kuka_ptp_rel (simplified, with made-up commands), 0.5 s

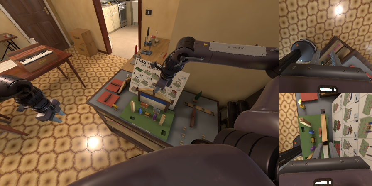R joints 123 64 -121 117 -67 10 97, 470 -245 236, 18 19 -96, 71 -70 0, 26. L joints 108 56 -124 90 -71 10 23, 506 359 143, 0 0 -100, 99 -17 0, 36. Torso joints 830. Base. Head -18 50. Camera 129 -23 676, 60 -19 -77, -30 -95 0

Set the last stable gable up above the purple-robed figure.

R: PTP_REL {A1 0.04, A2 -6.62, A3 -1.18, A4 -14.50, A5 0.51, A6 6.20, A7 -7.24}
L: PTP_REL {A1 1.37, A2 4.90, A3 0.25, A4 6.79, A5 -1.35, A6 -2.64, A7 1.56}
SET_torso({t1 -1.0})
